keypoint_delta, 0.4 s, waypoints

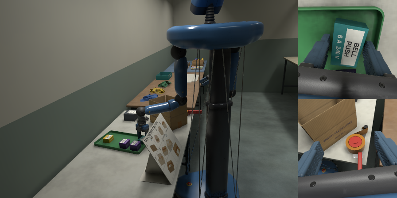R 464 525 2036, -89 45 -4, -5 -2 100, 94. L -98 819 1562, 0 100 0, 80 0 -59, 62. Base. Camera 850, -2 30 95, 100 7 0

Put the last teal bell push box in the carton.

R499500500 L500500500488499511513499491 B500500500
